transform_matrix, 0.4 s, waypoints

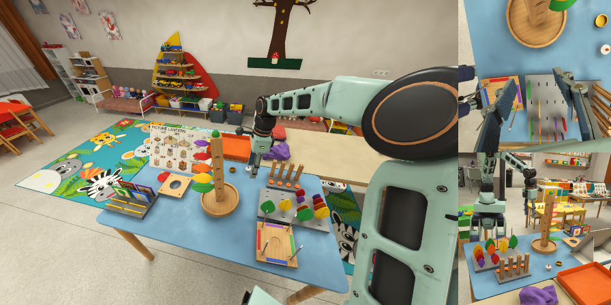R 442 338 315, -5 8 -100, 86 52 0, 67. Base. Camera -7 179 794, 65 40 -64, 52 -85 0
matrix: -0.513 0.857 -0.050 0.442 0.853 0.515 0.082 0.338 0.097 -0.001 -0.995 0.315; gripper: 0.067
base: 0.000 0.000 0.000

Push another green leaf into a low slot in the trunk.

matrix: -0.386 0.921 -0.056 0.452 0.911 0.390 0.136 0.252 0.147 0.002 -0.989 0.221; gripper: 0.014
